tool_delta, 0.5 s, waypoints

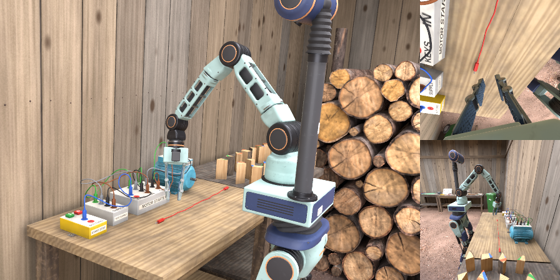R -106 530 1584, 2 96 -28, 100 0 10, 31. Base. Camera 646, 1 19 98, 100 -6 0

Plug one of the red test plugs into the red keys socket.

R472544533525455547500 B500500500
